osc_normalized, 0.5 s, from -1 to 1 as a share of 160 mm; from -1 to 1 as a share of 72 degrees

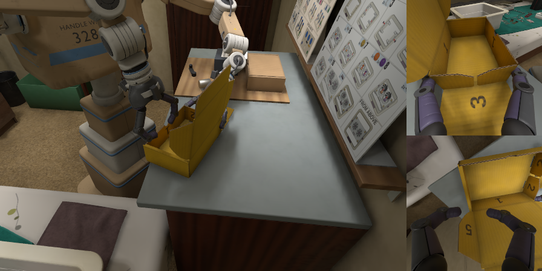R 478 -120 134, 22 13 -97, -3 99 13, 43, tips 0 -31 130, 0 29 131. L 444 78 41, 7 -88 -47, -100 -9 1, 126, tips 0 79 144, 0 -77 144. Base. Camera 844 -422 535, -46 58 -67, 78 62 1

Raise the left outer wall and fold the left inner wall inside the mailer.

[0.020, 0.000, -0.585, -0.059, 0.052, 0.124, 0.30, 0.000, 0.000, 0.000, 0.000, 0.000, 0.000, 0.002, 0.002, -0.001, 0.000, 0.000, 0.000, -0.97, 0.000, 0.000, 0.000, 0.000, 0.000, 0.000, 0.000, 0.000, 0.000]
